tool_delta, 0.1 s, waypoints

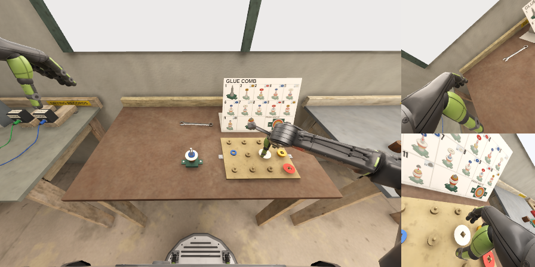R 307 504 388, -1 100 1, 56 -1 83, 70, tips 15 4 125, 24 89 125, 6 89 126, -10 41 66, -22 39 60. L -391 181 331, 0 100 0, 0 0 -100, 96, tips 15 12 123, 21 -106 124, 4 -106 125, -13 -107 122, -28 -104 102. Base. Head 0 46. Camera 562, 0 72 70, 100 0 0

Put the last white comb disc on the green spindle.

R491507508500500504499t500500500i500500500m500500500r500500499l501499499 L500500500500500500500 B500501500 E503499
